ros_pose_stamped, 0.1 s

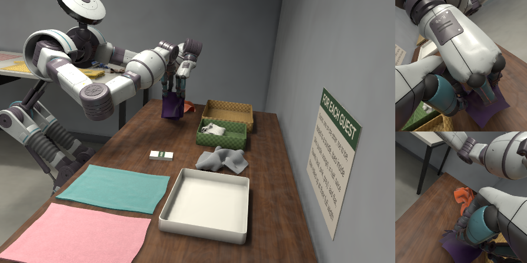R 624 -32 952, 0 -1 -100, 0 100 -1, 0, tips 18 45 154, 30 61 154, 6 65 154. L 702 -34 953, 0 1 -100, 0 100 1, 0, tips 21 -44 153, 30 -64 155, 6 -62 154. Base. Camera 1016 -1830 1402, -11 94 -33, 98 15 9
right_pose: {position: {x: 0.6244, y: -0.0324, z: 0.9516}, orientation: {x: -0.001, y: 1.000, z: -0.005, w: 0.001}}
right_gripper: {position: 0.0000}
right_thumb: {thumb_x: 0.0184, thumb_y: 0.0449, thumb_z: 0.1544}
right_index: {index_x: 0.0302, index_y: 0.0606, index_z: 0.1542}
right_middle: {middle_x: 0.0060, middle_y: 0.0647, middle_z: 0.1541}
left_pose: {position: {x: 0.7023, y: -0.0341, z: 0.9528}, orientation: {x: 0.000, y: -1.000, z: -0.003, w: 0.001}}
left_gripper: {position: 0.0000}
left_thumb: {thumb_x: 0.0214, thumb_y: -0.0442, thumb_z: 0.1531}
left_index: {index_x: 0.0300, index_y: -0.0639, index_z: 0.1551}
left_middle: {middle_x: 0.0056, middle_y: -0.0622, middle_z: 0.1536}
base: {forward: 0.0000, left: 0.0000, turn_left: 0.000}

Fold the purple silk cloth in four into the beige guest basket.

right_pose: {position: {x: 0.6321, y: -0.0308, z: 0.9656}, orientation: {x: -0.001, y: 1.000, z: -0.005, w: 0.000}}
right_gripper: {position: 0.0005}
right_thumb: {thumb_x: 0.0233, thumb_y: 0.0661, thumb_z: 0.1477}
right_index: {index_x: 0.0292, index_y: 0.0507, index_z: 0.1502}
right_middle: {middle_x: 0.0064, middle_y: 0.0601, middle_z: 0.1515}
left_pose: {position: {x: 0.7103, y: -0.0339, z: 0.9668}, orientation: {x: 0.000, y: -1.000, z: -0.004, w: 0.002}}
left_thumb: {thumb_x: 0.0232, thumb_y: -0.0591, thumb_z: 0.1484}
left_index: {index_x: 0.0288, index_y: -0.0534, index_z: 0.1510}
left_middle: {middle_x: 0.0059, middle_y: -0.0593, middle_z: 0.1523}
base: {forward: -0.0001, left: 0.0000, turn_left: 0.000}
